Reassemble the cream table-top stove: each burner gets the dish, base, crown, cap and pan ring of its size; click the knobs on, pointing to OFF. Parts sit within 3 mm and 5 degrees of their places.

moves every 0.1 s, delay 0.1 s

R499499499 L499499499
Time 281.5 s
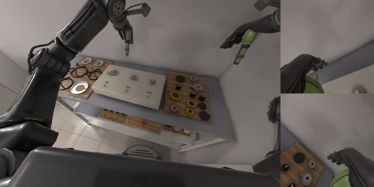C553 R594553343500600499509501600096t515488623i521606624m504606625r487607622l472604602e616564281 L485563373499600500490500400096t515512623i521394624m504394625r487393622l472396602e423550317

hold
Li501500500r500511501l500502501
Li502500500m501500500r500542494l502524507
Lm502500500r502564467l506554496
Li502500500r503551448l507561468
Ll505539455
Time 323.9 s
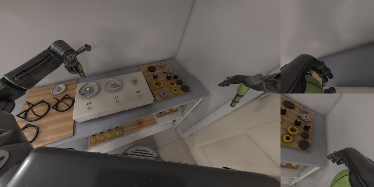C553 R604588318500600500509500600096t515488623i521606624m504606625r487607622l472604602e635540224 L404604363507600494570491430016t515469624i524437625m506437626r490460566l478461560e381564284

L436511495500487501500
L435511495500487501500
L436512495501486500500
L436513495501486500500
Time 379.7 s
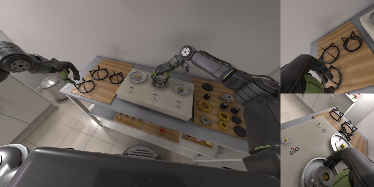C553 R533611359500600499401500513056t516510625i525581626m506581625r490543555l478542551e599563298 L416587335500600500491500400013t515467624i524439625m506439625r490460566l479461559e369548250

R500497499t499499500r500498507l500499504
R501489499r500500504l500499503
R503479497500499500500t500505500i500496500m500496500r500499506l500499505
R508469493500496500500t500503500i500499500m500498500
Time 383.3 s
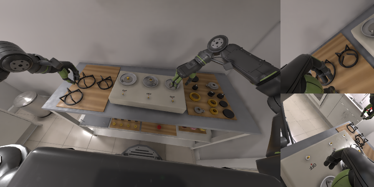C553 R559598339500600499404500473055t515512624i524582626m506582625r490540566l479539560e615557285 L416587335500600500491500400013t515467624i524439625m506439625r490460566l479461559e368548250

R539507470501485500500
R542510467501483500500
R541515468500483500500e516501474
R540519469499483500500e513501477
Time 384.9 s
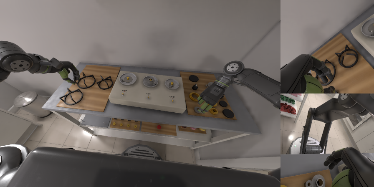C553 R592619317500600500429500430055t515512624i524582626m506582625r490540566l479539560e627562266 L416587335499600500491500400013t515467624i524439625m506439625r490460566l479461559e368548250

R498519503
R499517500
R500513499
R500510498t500506500i500494500m500494500
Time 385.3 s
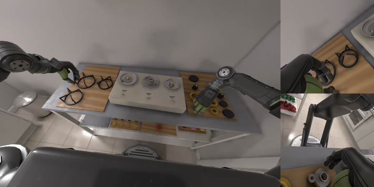C553 R591627318500600500429500430055t515512624i524582626m506582625r490540566l479539560e625566269 L416587335499600500491500400013t515467624i524439625m506439625r490460566l479461559e368548250

R500506499t500512500i500488500m500488500
Rt500512500i500488500m500488500
Rt500503500i500499500m500499500
R501500499t501509498i499498499m500499498r500500498l500501498
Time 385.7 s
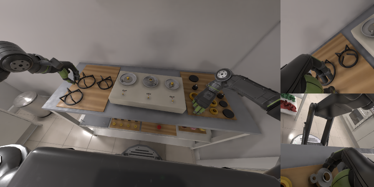C553 R591629318500600500429500430040t515518625i524573626m506573626r490540566l479539560e625567269 L416587335500600500491500400013t515467624i524439625m506439625r490460566l479461559e368548250

Rt501518496i499494498m500495497r500500497l500500497
Rt502521495i499490498m500491497
Rt502519496i499490498r500500497l501500497
Rt502521495i499487497m500488497r500500497
R500498499l501501498
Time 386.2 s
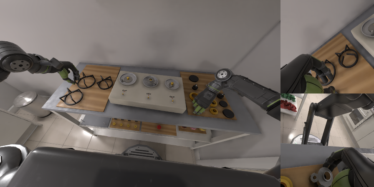C553 R591629318500600500429500430037t515522624i524574625m506574625r491540563l479539557e625567269 L416587335500600500491500400013t515467624i524439625m506439625r490460566l479461559e368548250

R500491499r500500497l500500498
R500483500500501500500
R498473501500509500500t502522494i498488498r499500497l500500498
R496466503500519500500
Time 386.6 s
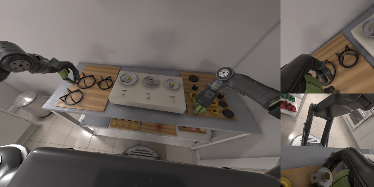C553 R591626318500600500428500430037t515521624i524573625m506573625r491540559l479539554e625566268 L416587335499600500491500400013t515467624i524439625m506439625r490460566l479461559e368548250

R492465508500526500500e507487491
R487468514500529500500r500501499l500501499e505487494
R483472518500530500500e503490497
R481475521500531500500e502492498
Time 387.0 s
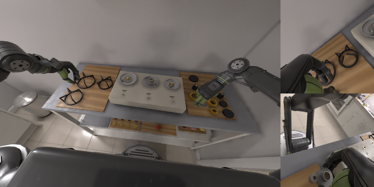C553 R587612322500600500409500459037t515521624i524573625m506573625r490540558l479540552e628561265 L416587335499600500491500400013t515467624i524439625m506439625r490460566l479461559e368548250

R478479523500531500500r500501499l500501499
R477481524500531501500
R476483525500531501500
R476485526501531500500r500502499
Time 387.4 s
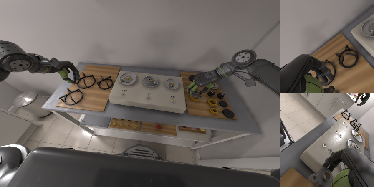C553 R578603332500600499400500504037t515521624i524573625m506573625r490541557l478541551e628558265 L416587335500600500491500400013t515467624i524439625m506439625r490460566l479461559e368548250

R476488526501531500500
R475490527501531500500
R475491527500531500500e492492516
R475494527500531500500e489491520
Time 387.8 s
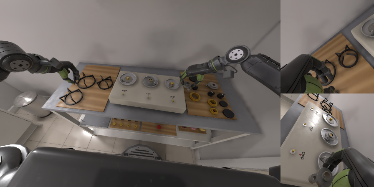C553 R568598344500600500412500548037t515521624i524573625m506573625r490543556l478541551e626556270 L416587335499600500491500400013t515467624i524439625m506439625r490460566l479461559e368548250

R476498526501530500500e488494520
R478502523501527500500e487496520
R485504516501520500500
R493506508501512499500
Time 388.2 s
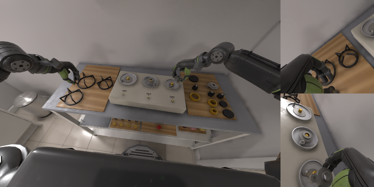C553 R557597355499600499441500581037t515521624i524573625m506573625r490543556l478541551e621554278 L416587335500600500491500400013t515467624i524439625m506439625r490460566l479461559e368548250

hold
R500501499500502500500
hold
hold
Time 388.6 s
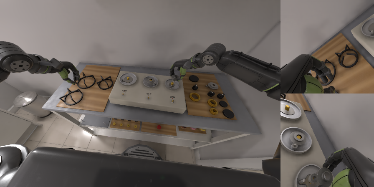C553 R555599358500600500451500587037t515521624i524573625m506573625r490543556l478541551e619554280 L416587335500600500491500400013t515467624i524439625m506439625r490460566l479461559e368548250

R499511496500499500500
R497521493500498500500
R498521494
R500514497
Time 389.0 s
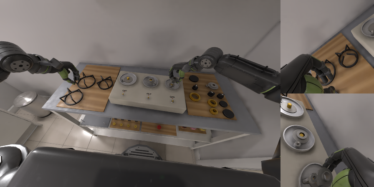C553 R555604356500600500450500586037t515521624i524573625m506573625r490543556l478541551e619556280 L416587335500600500491500400013t515467624i524439625m506439625r490460566l479461559e368548250

R501511499
R501511499
R501510498
R501506499
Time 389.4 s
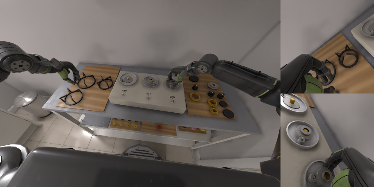C553 R554610356500600500449500586037t516522624i524573625m506573625r490543556l478541551e619559280 L416587335500600500491500400013t515467624i524439625m506439625r490460566l479461559e369548250

R501503499
hold
hold
R501500499t500511498i499493499m500495499
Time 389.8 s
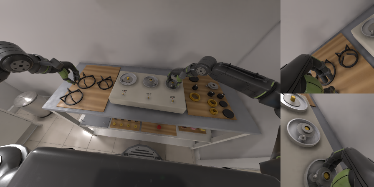C553 R554611356500600500450500586037t516521624i524573625m506573625r490543556l478541551e619559280 L416587335500600500491500400013t515467624i524439625m506439625r490460566l479461559e369548250

R501499499t500499500i500499500m500499500
Rt500498500i500502500m500502500
Rt500496500i500504500m500504500
Rt499494500i500506500m500507500r500499502l500499501
Rr500497503l501497503
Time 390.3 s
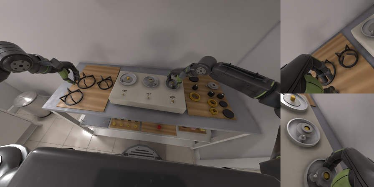C553 R555611356500600500449500586043t516518624i524577626m506576625r490543556l478541551e619559280 L416587335500600500491500400013t515467624i524439625m506439625r490460566l479461559e368548250

Rt499498500i500502500m500502500r500498506l501498505
R500493499t499488500i499511500m500511500r500499504
R501484499t499484500i499515500m500514500r500500503
R507472500500502500500t500486500m500513500r500500502l500501503
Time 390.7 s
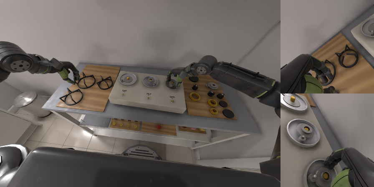C553 R554610356500600500449500586061t515509624i524585626m507585625r490541561l479539556e619559280 L416587335500600500491500400013t515467624i524439625m506439625r490460566l479461559e368548250

R515463500500504500500
R531470502500507500500r500500502l500500503e510484488
R550487504500510500500r500500502
R561500505500512500500
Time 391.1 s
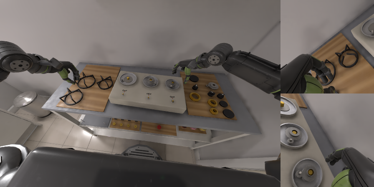C553 R564597357500600500457500590081t515498624i523595626m507595625r490540564l479539559e622553277 L416587335500600500491500400013t515467624i524439625m506439625r490460566l479461559e369547250

R562506505500513500500r500500502
R561510505500513500500
R561512505500513500500
R560512505501512499500e506502487
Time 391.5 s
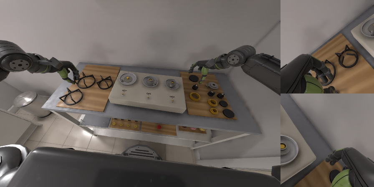C553 R590601360499600500474500597081t515498624i523595626m507595625r490540566l479539559e627554268 L416586335500600500491500400013t515467624i524439625m506439625r490460566l479461559e368548250

R560512505501512499500e504501491
R560513506501513500500e503501493
R559514505500513500500
R557514504500512499500
